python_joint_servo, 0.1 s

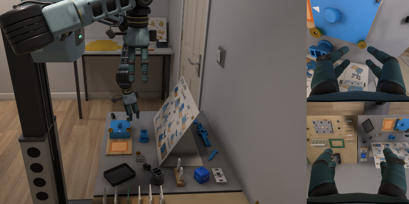R joints 1 96 18 128 -73 101 130, 343 -337 1292, 0 0 -100, 0 100 0, 112, tips 19 -66 131, 19 66 131, -19 66 131, -19 -66 131. L joints 74 28 -136 108 -140 54 -145, 322 143 885, 17 5 -98, -28 96 0, 41, tips 19 29 131, 19 -28 131, -19 -28 131, -19 28 131. Torso joints 919. Base. Camera 330 -1145 1572, 7 90 -43, 100 -7 2
right.servo_j([0.015, 1.682, 0.321, 2.227, -1.272, 1.762, 2.273])
right.gripper.move(0.112)
right.move_thumb(0.019, -0.066, 0.131)
right.move_index(0.019, 0.066, 0.131)
right.move_middle(-0.019, 0.066, 0.131)
right.move_ring(-0.019, -0.066, 0.131)
left.servo_j([1.289, 0.491, -2.366, 1.887, -2.449, 0.939, -2.538])
left.gripper.move(0.041)
left.move_thumb(0.019, 0.029, 0.131)
left.move_index(0.019, -0.028, 0.131)
left.move_middle(-0.019, -0.028, 0.131)
left.move_ring(-0.019, 0.028, 0.131)
torso.move(0.919)
base.move(0.000, 0.000, 0.000)

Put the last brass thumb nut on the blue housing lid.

right.servo_j([0.014, 1.682, 0.320, 2.225, -1.273, 1.763, 2.270])
left.servo_j([1.236, 0.329, -2.194, 1.721, -2.242, 1.066, -2.378])
left.gripper.move(0.043)
left.move_thumb(0.019, 0.030, 0.131)
left.move_index(0.019, -0.030, 0.131)
left.move_middle(-0.019, -0.030, 0.131)
left.move_ring(-0.019, 0.030, 0.131)
